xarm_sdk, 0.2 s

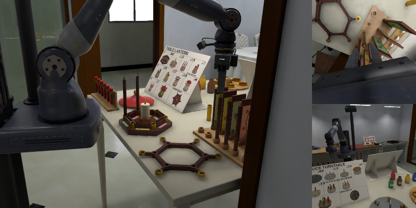R 591 -18 223, 0 0 -100, 47 88 0, 33. Base. Camera 216 -892 483, 16 93 -33, 99 -16 1
arm.set_servo_cartesian([590.6, -18.1, 223.2, 180.0, 0.1, 151.8])
arm.set_gripper_position(255)
base.move(0.0, 0.0, 0.0)

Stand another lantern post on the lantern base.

arm.set_servo_cartesian([591.1, -18.6, 201.1, 180.0, 0.0, 151.8])
base.move(0.2, -0.2, 0.0)
